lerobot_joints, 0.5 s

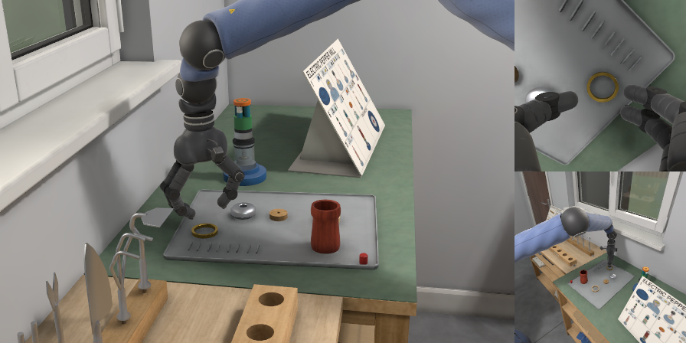R joints -16 118 -11 84 -64 28 93, 562 -897 62, -1 0 -100, 100 -2 -1, 57, tips 0 -40 166, 15 39 166, -15 39 167. Torso joints 504. Base. Camera 1051 275 647, -43 -82 -37, -88 47 -3
{"j1.pos": -15.7, "j2.pos": 117.6, "j3.pos": -11.4, "j4.pos": 84.4, "j5.pos": -64.0, "j6.pos": 28.5, "j7.pos": 93.4, "grip.pos": 37, "thumb_x.pos": 0.0, "thumb_y.pos": -40.2, "thumb_z.pos": 165.6, "index_x.pos": 15.2, "index_y.pos": 38.8, "index_z.pos": 166.5, "middle_x.pos": -15.2, "middle_y.pos": 38.8, "middle_z.pos": 166.8, "t1.pos": 504.3, "forward.pos": 0.0, "left.pos": 0.0, "turn_left.pos": 0.0}

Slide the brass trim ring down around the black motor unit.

{"j1.pos": -16.1, "j2.pos": 116.8, "j3.pos": -10.9, "j4.pos": 84.5, "j5.pos": -63.2, "j6.pos": 27.8, "j7.pos": 93.8, "grip.pos": 37, "thumb_x.pos": 0.0, "thumb_y.pos": -40.2, "thumb_z.pos": 165.7, "index_x.pos": 15.2, "index_y.pos": 38.3, "index_z.pos": 166.3, "middle_x.pos": -15.2, "middle_y.pos": 38.8, "middle_z.pos": 166.9, "t1.pos": 504.3, "forward.pos": 0.0, "left.pos": 0.0, "turn_left.pos": 0.0}
